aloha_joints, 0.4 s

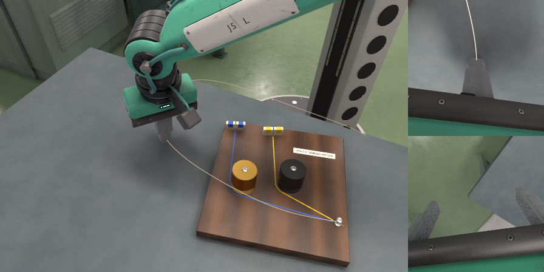R joints 107 10 -89 80 -75 97 -109, 596 39 1093, 0 0 -100, 0 100 0, 110. L joints -57 129 34 97 116 -55 -58, 593 380 877, 2 -13 -99, 100 9 0, 0. Torso joints 583. Camera 639 824 1340, -18 -66 -73, -96 29 -2
[-1.003, 2.249, 0.587, 1.692, 2.027, -0.957, -1.014, 0.00, 1.860, 0.180, -1.554, 1.392, -1.303, 1.686, -1.910, 1.00, 0.583]

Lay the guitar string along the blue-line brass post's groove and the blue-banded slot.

[-0.916, 2.172, 0.540, 1.919, 1.920, -0.957, -1.049, 0.00, 1.860, 0.179, -1.554, 1.391, -1.304, 1.686, -1.911, 1.00, 0.583]
